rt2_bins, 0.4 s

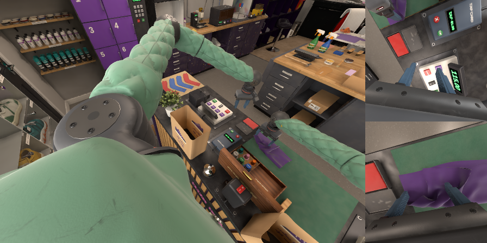R 841 156 911, 0 -1 -100, -3 -100 1, 91. L 794 379 1072, 0 0 -100, -82 57 0, 51. Base. Head 55 50. Camera 113 70 1696, 36 52 -77, 82 -57 -1

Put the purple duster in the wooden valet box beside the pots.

0 128 128 126 128 128 128 44 128 128 128 128 128 128 137 128 128 128 128 128
